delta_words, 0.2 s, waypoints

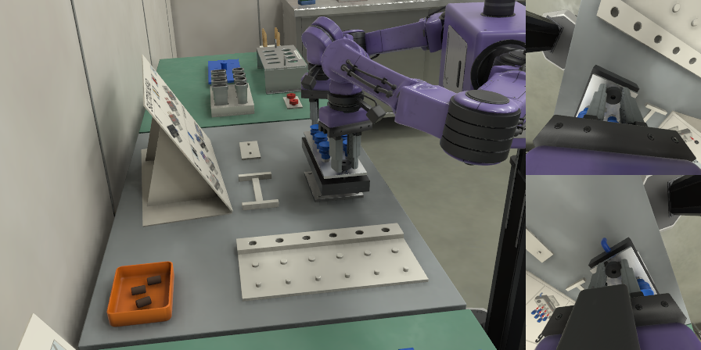R 120 485 1239, 0 100 0, 96 0 -27, 28. L 143 485 1017, 0 100 0, -93 0 -36, 27. Base. Camera 595, -2 44 90, 100 5 0

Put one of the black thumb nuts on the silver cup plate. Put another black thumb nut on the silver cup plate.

R left 1 cw 63 close 8 L down 1 cw 63 close 10 B500500500
